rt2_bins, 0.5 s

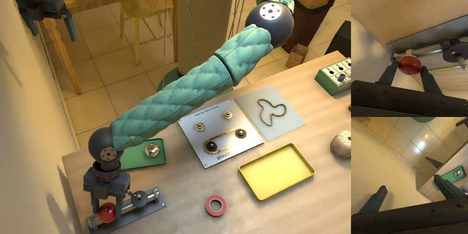R 644 -363 320, 0 0 -100, 0 100 0, 110. L 1041 -113 76, 50 0 -87, 0 100 0, 54. Camera 1254 123 886, -56 -12 -82, -20 98 0

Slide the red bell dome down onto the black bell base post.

0 128 128 128 128 128 128 0 124 133 157 128 128 128 154
